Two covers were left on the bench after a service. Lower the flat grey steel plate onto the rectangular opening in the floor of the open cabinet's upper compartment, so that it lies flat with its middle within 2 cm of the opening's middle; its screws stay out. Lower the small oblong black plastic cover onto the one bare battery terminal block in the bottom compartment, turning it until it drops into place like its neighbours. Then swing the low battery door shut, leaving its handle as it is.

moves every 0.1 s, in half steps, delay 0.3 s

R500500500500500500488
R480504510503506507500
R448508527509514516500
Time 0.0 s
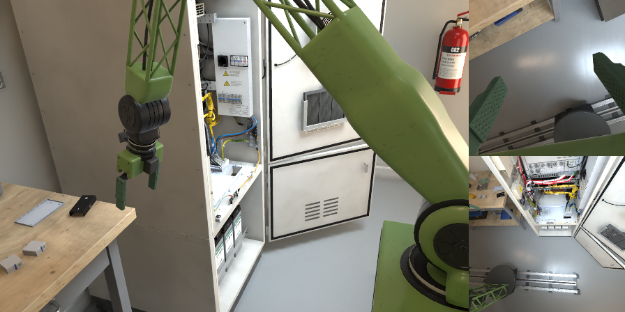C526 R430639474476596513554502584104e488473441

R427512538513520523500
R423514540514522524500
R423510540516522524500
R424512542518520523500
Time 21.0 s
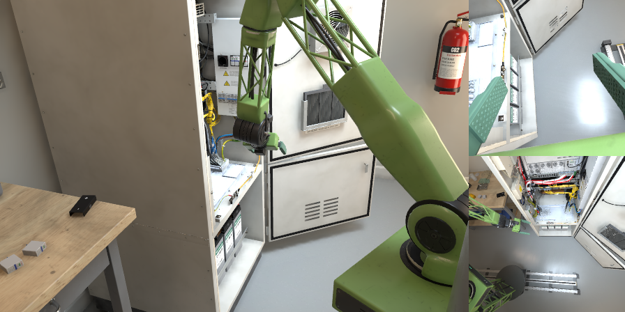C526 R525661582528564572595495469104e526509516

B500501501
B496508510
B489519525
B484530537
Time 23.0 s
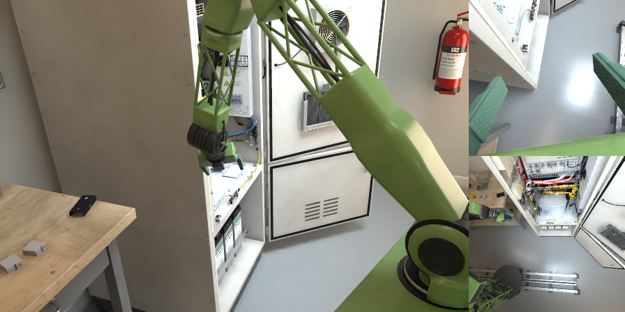C526 R480663551511579561599485502104e508507485

R421504480480470504500
R420504478481470506500
R423502480484468509500
R423502480487468510500
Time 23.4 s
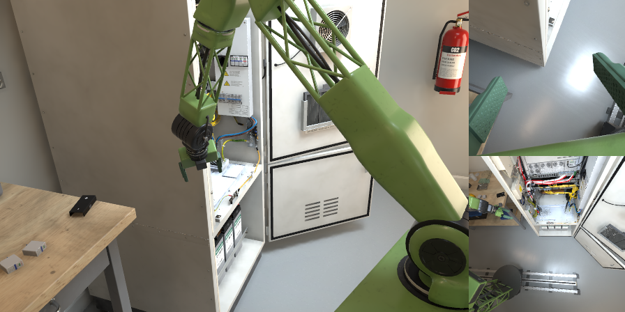C526 R462664546499587549596487525104e506507483

R423502480489468511500
R421502480492468512500
R423500481494468513500
R422500482495466515500
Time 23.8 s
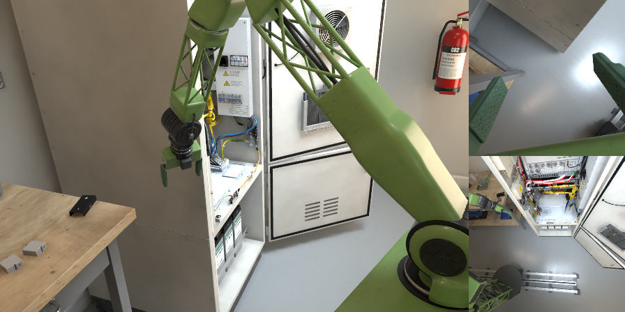C526 R444665542482591537587497549104e504508483

R421500480496466517500
R418498479498466516500
R423498480500468515500
R426498482500470517500
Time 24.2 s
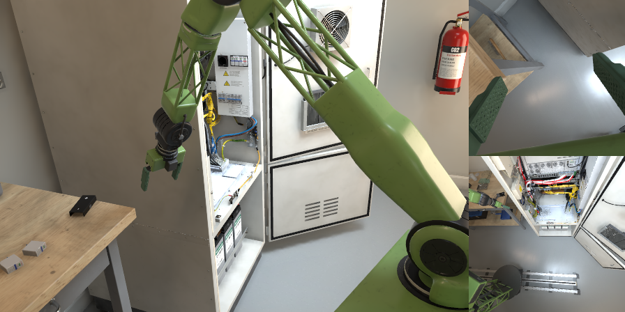C526 R427665537464589528572507569104e500511483

R429498484502470516500
R429498484505472517500
R430496483508472519500
R431496485508474519500
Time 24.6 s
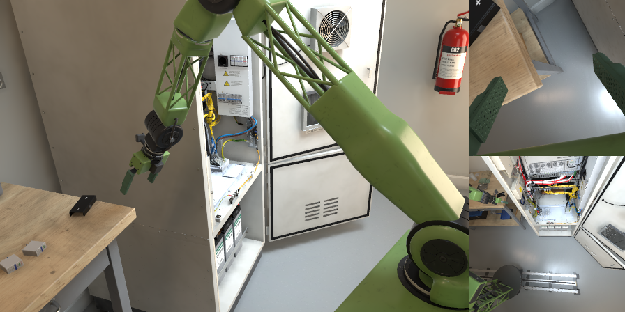C526 R410664533449584518552514584104e496516485

R431498485510476520500
R433498484513476521500
R433494484513478521500
R434496486515480520500
